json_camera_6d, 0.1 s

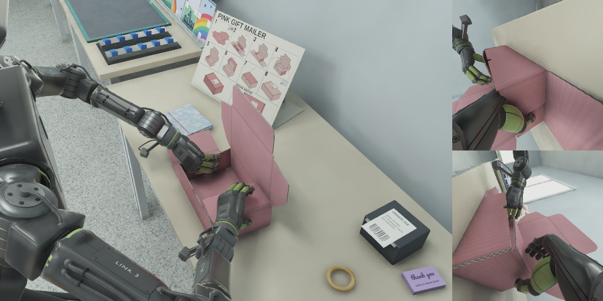R 47 149 1104, 55 12 83, -23 -93 29, 57, tips 15 11 125, 21 83 125, 4 82 126, -13 83 122, -27 85 109. L -41 42 1298, 76 13 64, -33 -77 55, 0, tips 17 -40 124, 25 -54 127, 5 -50 124, -12 -49 120, -28 -49 109. Base. Camera 1733, -1 -75 -66
{"right": {"position": [0.047, 0.149, 1.104], "rotation": [-0.803, 0.347, 0.484, -0.229, -0.930, 0.287], "gripper": 0.057, "thumb": [0.015, 0.011, 0.125], "index": [0.021, 0.083, 0.125], "middle": [0.004, 0.082, 0.126], "ring": [-0.013, 0.083, 0.122], "little": [-0.027, 0.085, 0.109]}, "left": {"position": [-0.041, 0.042, 1.298], "rotation": [-0.563, 0.630, 0.535, -0.330, -0.765, 0.553], "gripper": 0.000, "thumb": [0.017, -0.040, 0.124], "index": [0.025, -0.054, 0.127], "middle": [0.005, -0.050, 0.124], "ring": [-0.012, -0.049, 0.120], "little": [-0.028, -0.049, 0.109]}, "base": [0.000, 0.000, 0.000]}

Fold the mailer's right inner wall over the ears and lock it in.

{"right": {"position": [0.053, 0.145, 1.112], "rotation": [-0.764, 0.489, 0.422, -0.374, -0.868, 0.328], "gripper": 0.056, "thumb": [0.015, 0.011, 0.125], "index": [0.022, 0.083, 0.126], "middle": [0.005, 0.082, 0.125], "ring": [-0.013, 0.082, 0.122], "little": [-0.028, 0.085, 0.109]}, "left": {"position": [-0.041, 0.047, 1.307], "rotation": [-0.554, 0.624, 0.551, -0.328, -0.772, 0.544], "gripper": 0.000, "thumb": [0.020, -0.068, 0.111], "index": [0.019, -0.034, 0.118], "middle": [0.005, -0.046, 0.122], "ring": [-0.012, -0.049, 0.120], "little": [-0.028, -0.050, 0.109]}, "base": [0.000, 0.000, 0.000]}
